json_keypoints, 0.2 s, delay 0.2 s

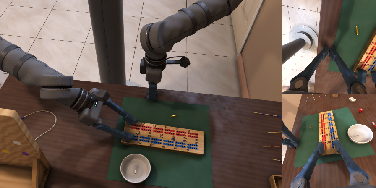R 613 -17 35, 29 72 -63, 93 -37 0, 39. L 483 90 12, 1 -1 -100, 94 -34 1, 6. Camera 1011 -86 715, -60 15 -78, 22 97 2
{"right": {"points": [578.3, -102.8, 110.7, 585.4, -5.5, 34.8, 640.6, -27.6, 34.8]}, "left": {"points": [482.1, 90.3, 132.3, 495.3, 85.2, 12.5, 470.7, 94.1, 12.2]}}

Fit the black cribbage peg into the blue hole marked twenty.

{"right": {"points": [577.3, -102.6, 101.1, 583.7, -6.0, 24.1, 639.1, -28.2, 24.0]}, "left": {"points": [461.2, 76.3, 128.6, 474.6, 72.7, 8.6, 447.4, 79.4, 8.7]}}
